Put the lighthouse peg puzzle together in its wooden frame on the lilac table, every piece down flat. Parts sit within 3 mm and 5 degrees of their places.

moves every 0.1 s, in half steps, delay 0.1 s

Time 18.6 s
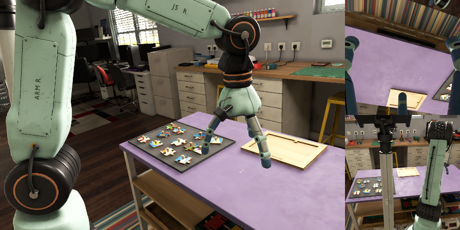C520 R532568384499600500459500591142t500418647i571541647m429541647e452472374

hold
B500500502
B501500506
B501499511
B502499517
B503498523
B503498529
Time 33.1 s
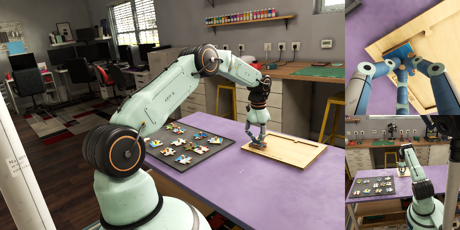C520 R578626500498600501594502466007t500488646i510506646m490506646e517525451

R500508500
R498510501
R498510501
R498506501
R500504500
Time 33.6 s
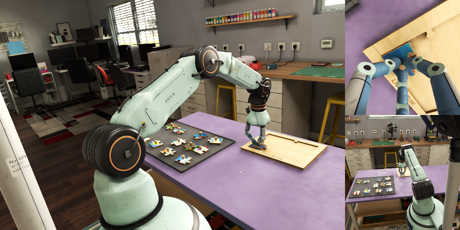C520 R578628500498600501594502466007t500488646i510506646m490506646e518527451

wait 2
Rt500504498i496497498m504496498
Rt500501499i499499499m501499499
Rt500499500i501501500m499501500
Rt500497500i503502500m497502500
Rt500495500i504503500m496503500
Rt500494500i505503500m495503500
Rt500497500
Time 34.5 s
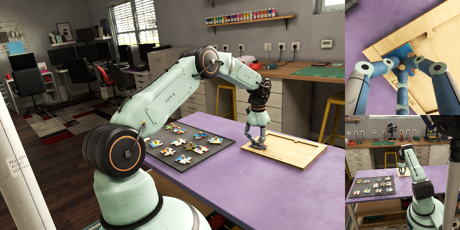C520 R578629500498600501594502466014t500484646i512507646m487508646e518527451

hold
R500498500
R500494500
R500488500500498500500
R498478501499486498500
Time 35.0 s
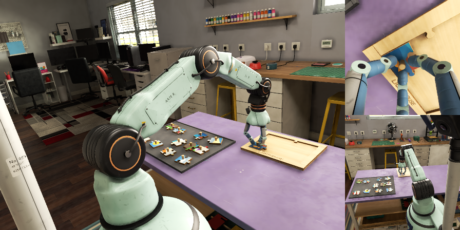C520 R578628500498600501594502466022t500481646i516510646m484510646e518527451

R496470502497472495500
R482466509494454492500
R469468518491440491500
R451478527491434491500
R439488534489432492500
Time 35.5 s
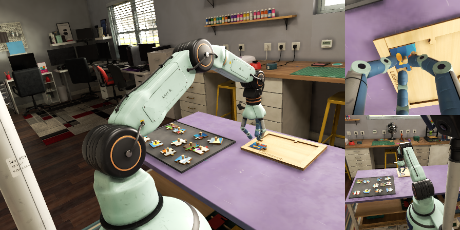C520 R575620502503600497600497499022t500481646i516510646m483510646e513521452

R436496537486432491500
R434500538485434492500
R434500538484436495500
R434500538483436497500
R438500536483436497500
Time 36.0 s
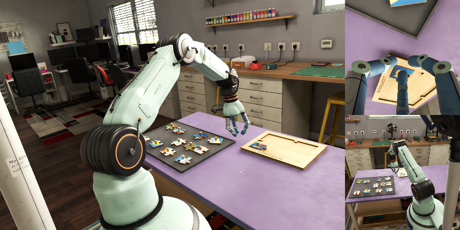C520 R558619512514598490580494559022t500481646i516510646m483510646e499516459

R441500535480434497500
R446500530479434498500
R451502527477436498500
R458504524477438498500
R465504520476440501500
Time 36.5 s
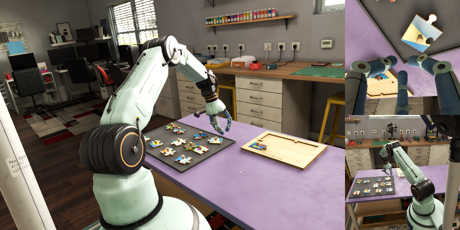C520 R543619520524596484531508595022t500481646i516510646m483510646e488517465

R472506516480452501500
R480508513485466501500
R487506509491480500500
R493506504
hold
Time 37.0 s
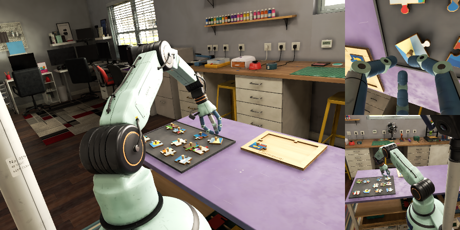C520 R536620525531593479492524597022t500481646i516510646m483510646e483520469

R500502500
hold
hold
R500510500
R500520500
R500526500
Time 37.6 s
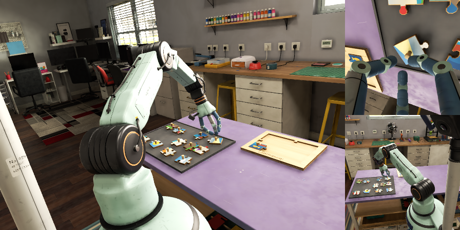C520 R536622525531593479492524597022t500481646i516510646m483510646e483521469

R502528499
R502524499
R500516500
hold
hold
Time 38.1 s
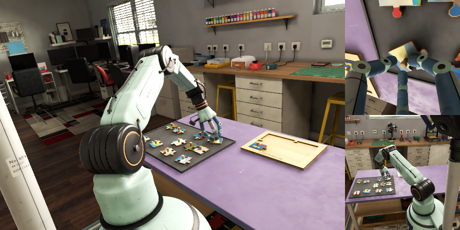C520 R536628525531593479492525597022t500481646i516510646m483510646e483524471

hold
Rt500504500i497498500m504498500
hold
Rt500504500m504498500
Rt500504500i497498500m504497500
Rt500504500i497498500m504497500
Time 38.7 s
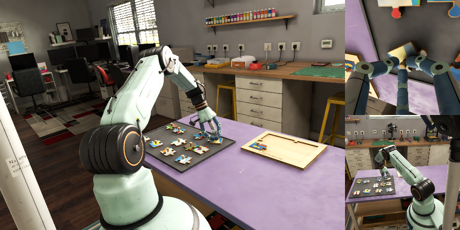C520 R536628525531593479492524597014t500486646i513508646m487508646e483524471

Rt500504500i497498500m504497500
Rt500501500i500499500m501499500
Rt500503498i496497497m505497497
R500502500t500505497i493496496m507496495
hold
R500492500i494497497m506497497
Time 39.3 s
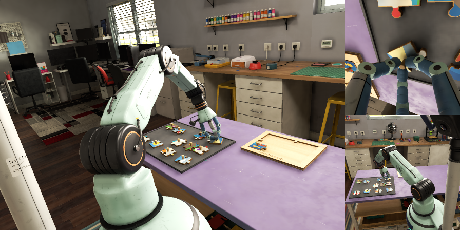C520 R536628525531593479492524597008t500488646i511506646m490506646e483524471

R500474500
R514456493500496500500
R540442482501488502500
R571450468501478502500
R601474455501468502500
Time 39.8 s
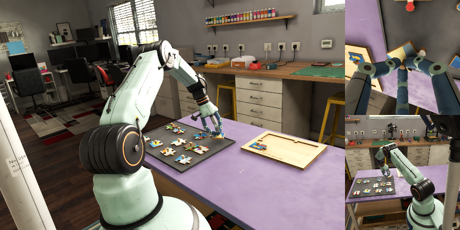C520 R540620523532593481488524596008t500488646i511506646m490506646e484518467

R616492450502462504500
R622498449502460504500
R623500446501460502500
R619500448501460502500
R619498448499460503500
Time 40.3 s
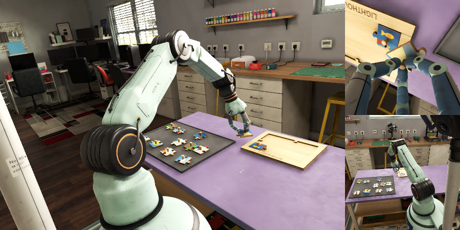C520 R570616510533594494455522587008t500488646i511506646m490506646e499513457

R623498446499460503500
R622500449501460502500
R619500448501460502500
R618500449498460501500
R612504451498460501500
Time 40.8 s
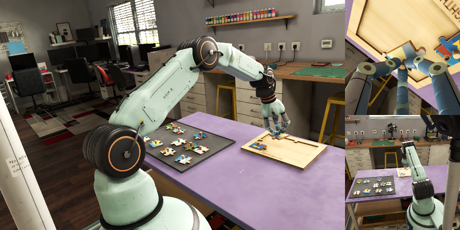C520 R603616496530595505426519564008t500488646i511506646m490506646e519521446

R594514461501464502500
R570528471501472502500
R542536481500482500500
R519532493
R506520499
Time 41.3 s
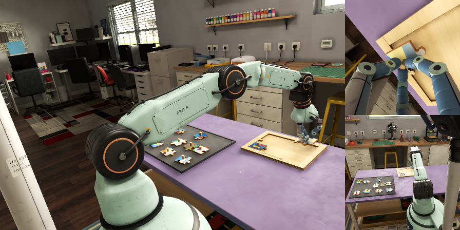C520 R625622486525596513410518540008t500488646i511506646m490506646e535542438

R501510502m505496497
hold
hold
hold
R497502499498502501500
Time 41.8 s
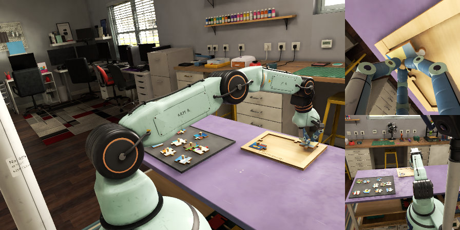C520 R626625486525596513410518540008t500488646i511506646m490506646e535545438

R497504499497504504500
R498504501
R500504500
R500506500
R500506500
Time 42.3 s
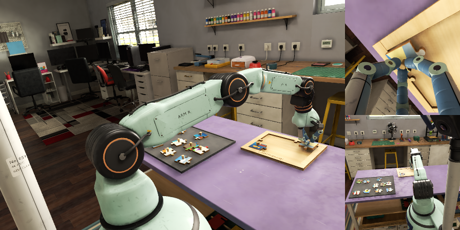C520 R625625486524596511411517541008t500488646i511506646m490506646e536547438

R500508500
R500508500
R500510500
R503510501
hold
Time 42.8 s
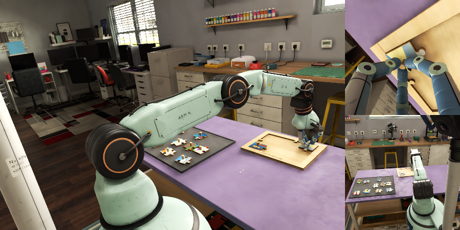C520 R625628486524596511411517541008t500488646i511506646m490506646e536548438

R500504500
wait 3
Rt500502499i497499499m503498499
Rt500499500i499500500m501500500
Rt500498500i502501500m498501500
Rt500496500i504502500m496502500
Rt500496500i504502500
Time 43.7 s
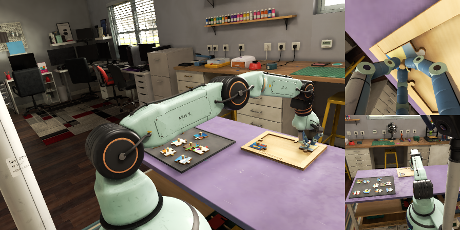C520 R626628486524596511411517541010t500487646i512507646m489506647e536549438

Rt500496500m496502500
Rm497502500
Rt500498500
R500492500
R500478500i501501500
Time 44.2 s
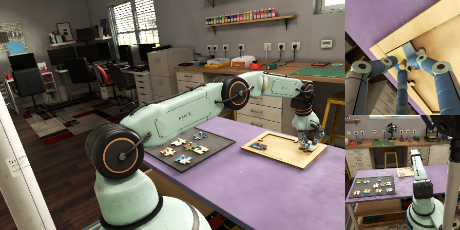C520 R626629486524596511411517541020t500482646i516509646m484509646e536549438

R488464506501508502500
R467454519506522504500
R440460535511540503500
R414478551514558506500
R400494560517568507500
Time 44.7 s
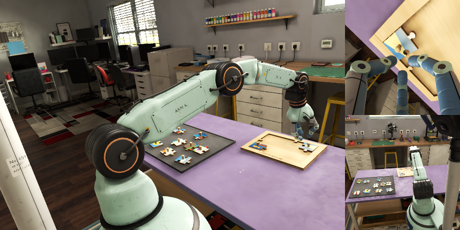C520 R619620490524596512418514556022t500481646i516510646m484509647e531536440

R397500562518570509500
R399500561518568509500
R397500562521570510500
R397500562521570510500
R397500562521570510500
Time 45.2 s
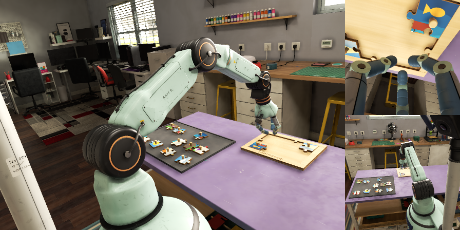C520 R591619507526596512469496595022t500481646i517510646m484509647e514520450

R399500561519568511500
R398500559519570511500
R400500560521570510500
R397502562521570510500
R397500562521570510500
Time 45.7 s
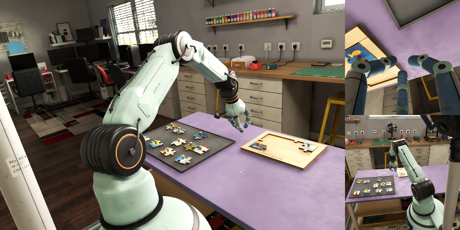C520 R563619524527595513534478591022t500481646i517510646m484509647e498514458

R398500559521568510500
R399500561521568510500
R399500561522570509500
R397500562523570510500
R399500561523568510500
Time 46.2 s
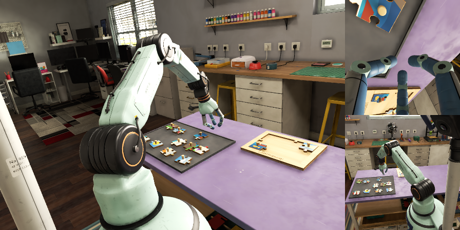C520 R535619541529595514583468546022t500481646i517510646m484509647e482514466

R399500561523568510500
R397500562523570510500
R402500559523570510500
R410500553523568510500
R424502544521560510500
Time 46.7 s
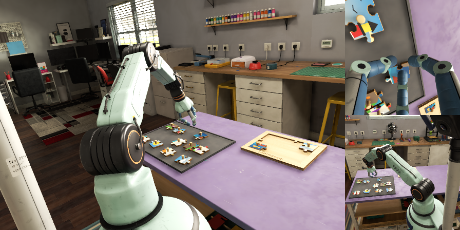C520 R508619557530594515594474479022t500481646i517510646m484509647e469521472

R438504536515546508500
R454508528509530504500
R473510518505512502500
R487508509
R495506503
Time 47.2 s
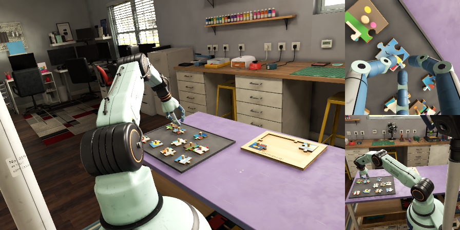C520 R493620567531594515581483444022t500481646i517510646m484509647e462529477

hold
R500500500
hold
R500504500
R501516502
R501524502
